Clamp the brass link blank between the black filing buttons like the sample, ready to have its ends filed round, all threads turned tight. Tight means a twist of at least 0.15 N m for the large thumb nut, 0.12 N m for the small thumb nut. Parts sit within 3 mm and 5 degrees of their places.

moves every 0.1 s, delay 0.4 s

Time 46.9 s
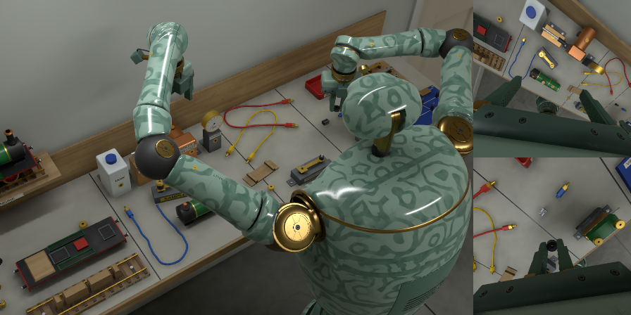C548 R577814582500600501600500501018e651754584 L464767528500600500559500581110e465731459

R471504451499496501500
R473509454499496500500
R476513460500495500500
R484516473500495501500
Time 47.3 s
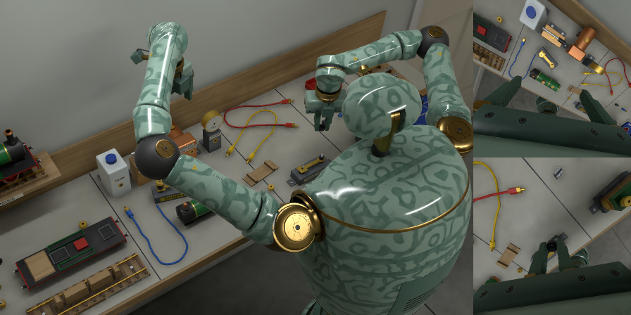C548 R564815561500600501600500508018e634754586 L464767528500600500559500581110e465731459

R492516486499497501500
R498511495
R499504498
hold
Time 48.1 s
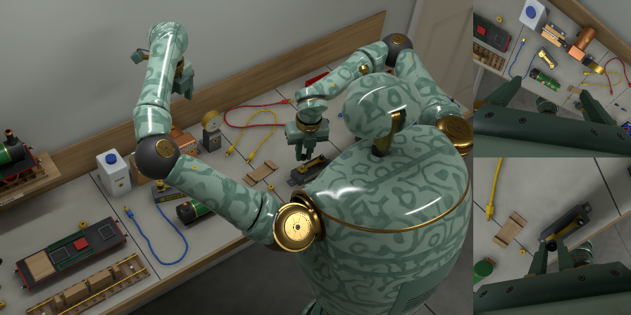C548 R552822542500600500599500516018e611759583 L464767528500600500559500581110e465731459

R501503495500500504500
R501504495499500504500
R501504496499500503500
R501505498499500502500
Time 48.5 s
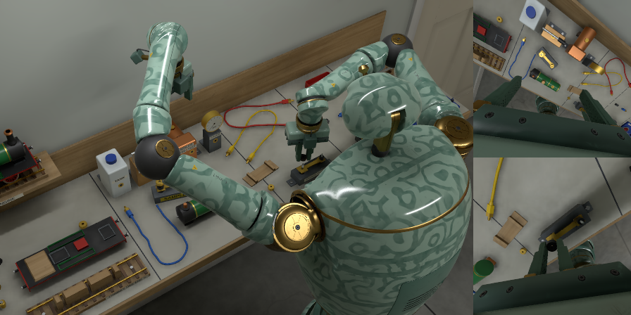C548 R552823542498600500599502516018e611759583 L464767528500600500559500581110e465731459

R501505499
R501505500
R502505500
R502505500
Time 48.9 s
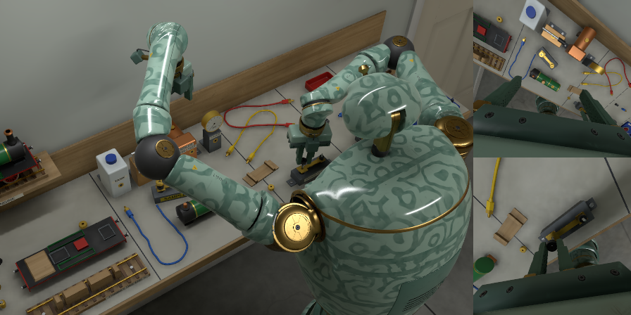C548 R552825540494600499599506516018e613761584 L464767528500600500559500581110e465731459

R501505500
R502506499
R502506499
R502506499501500499500
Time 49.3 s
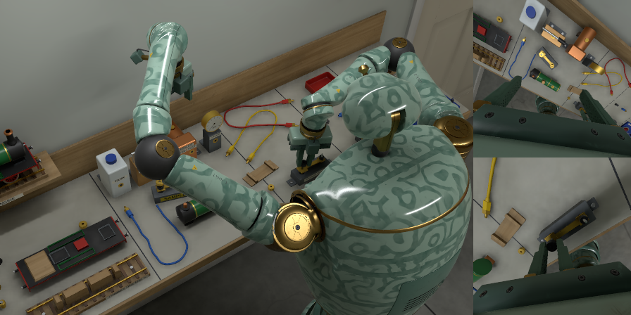C548 R552827540493600499599507516018e613763584 L464767528500600500559500581110e465731459

R501506499501500496500
R500505499501500494500
R500503499501500494500
hold
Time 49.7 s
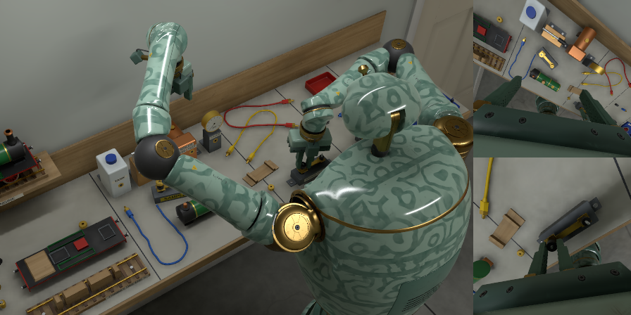C548 R552829540493600499598507516018e613764585 L464767528500600500559500581110e465731459

hold
hold
R500500499500500500512
hold
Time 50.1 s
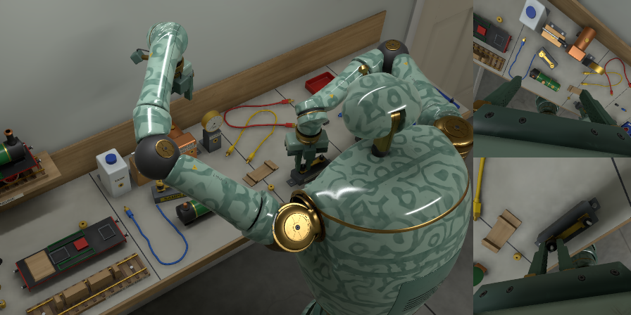C548 R552831540500600500599500516018e609764583 L464767528500600500559500581110e465731459

hold
hold
R501494500500498500500
R500484500500494500500
R492476496500490501500
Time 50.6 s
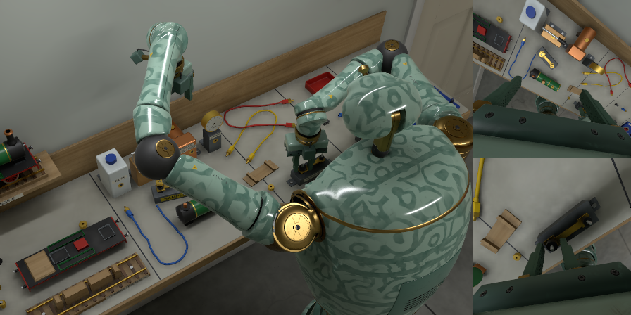C548 R552831540500600500599500516030e609764583 L464767528500600500559500581110e465731459

R479474489500488500500
R467482482500487500500
R458494477500486500500
R460509478500486500500
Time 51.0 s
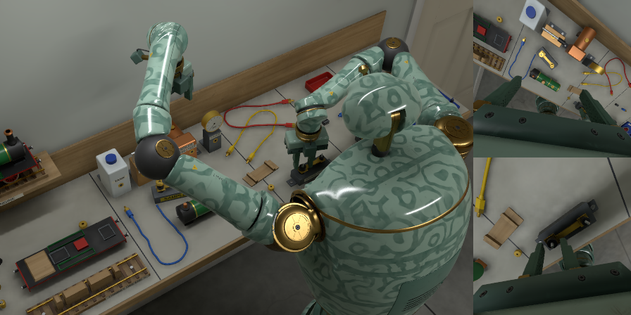C548 R552827540500600500598500521030e609762583 L464767528500600500559500581110e465731459

R470522483500486500500
R482528490499487501500
R492525496499489501500
R498517499500492501500
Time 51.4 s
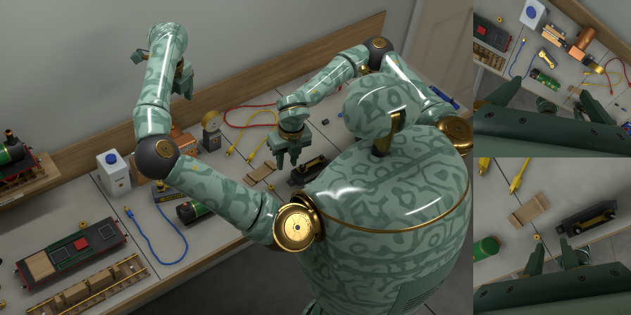C548 R540821534500600500593500537030e597756577 L464767528500600500559500581110e465731459

R500508499
hold
R501500500500500500500
hold
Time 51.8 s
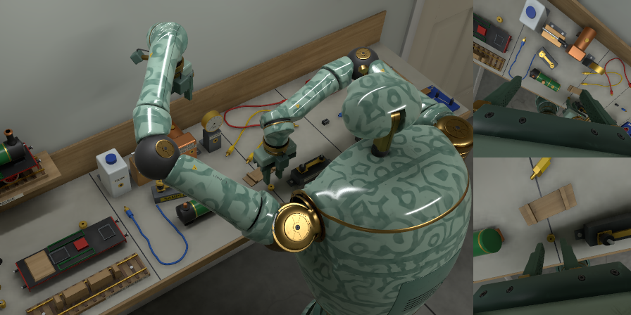C548 R531832530500600500584500555030e587762572 L464767528500600500559500581110e465731459

hold
hold
R499507498
R499515497
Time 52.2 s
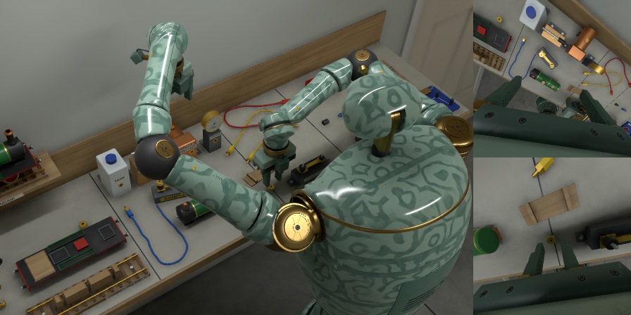C548 R530833529500600500582500557030e587763572 L464767528500600500559500581110e465731459

R499518498
R500515499
R500509499
hold
hold
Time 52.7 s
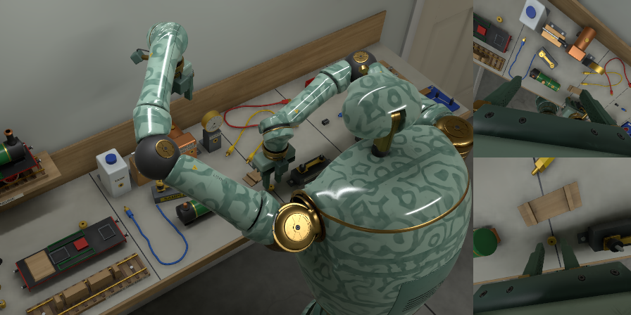C548 R530836529500600500582500557030e586765571 L464767528500600500559500581110e465731459

hold
R501499500500500500470
hold
hold
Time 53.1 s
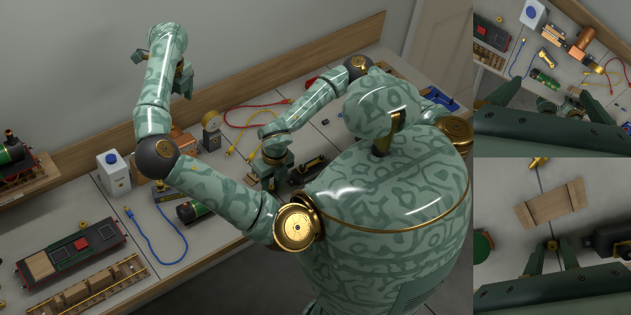C548 R530841529500600500583500556030e586767571 L464767528500600500559500581110e465731459

hold
R500494500
R500485500
R502473501
R506462504
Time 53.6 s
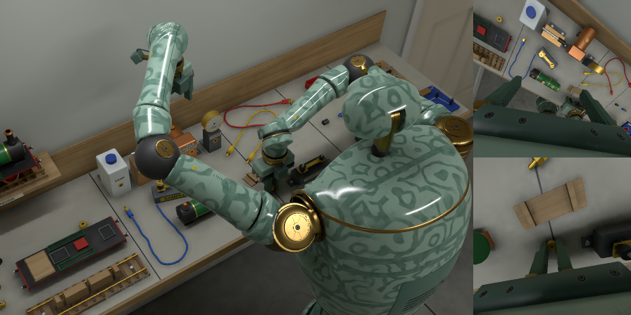C548 R530841529500600500583500557016e586767571 L464767528500600500559500581110e465731459

R514459509
R523463515
R532473521e535485519
R538483525
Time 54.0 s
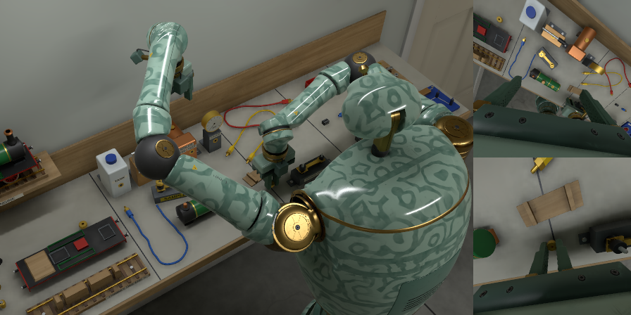C548 R530835529500600500582500557016e587763571 L464767528500600500559500581110e465731459

R542492527
R543498527
R541501526
R538503524
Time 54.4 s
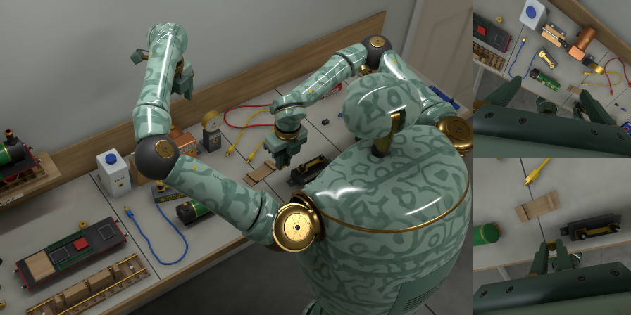C548 R539820534499600500582501557016e597754577 L464767528500600500559500581110e465731459

R531506520
R521509513
R512508507
hold
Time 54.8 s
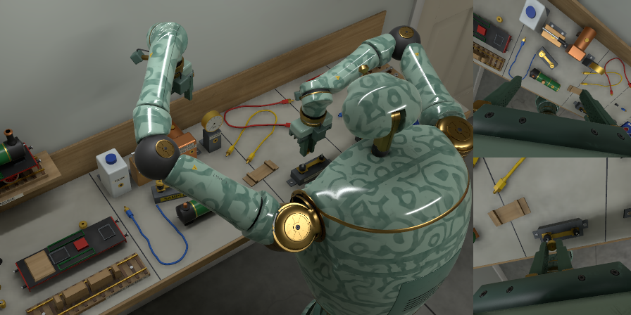C548 R556818545499600500582501557016e617752584 L464767528500600500559500581110e465731459

hold
hold
R501501499
R502503498
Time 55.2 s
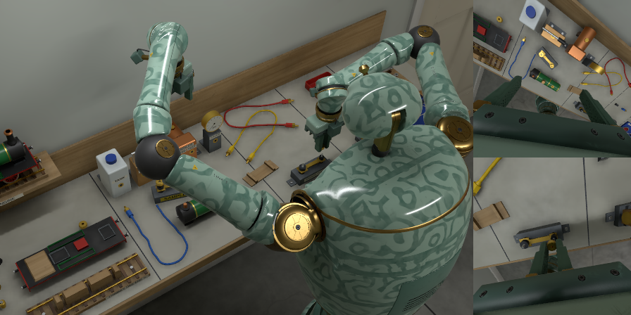C548 R566821551500600500582500557016e628753586 L464767528500600500559500581110e465731459

R502504498
R502505498
R502505498
R501505498
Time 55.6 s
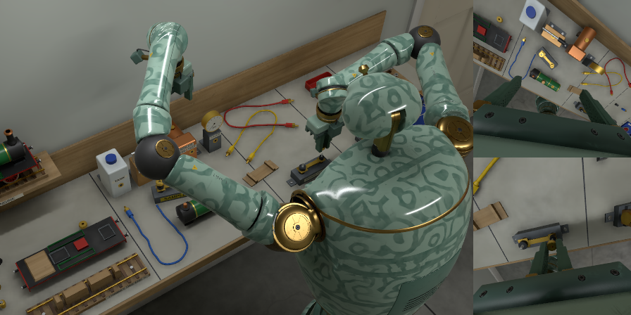C548 R566822551500600500582500557016e628754586 L464767528500600500559500581110e465731459

R500505499
R500505500
R501504500
R501504500
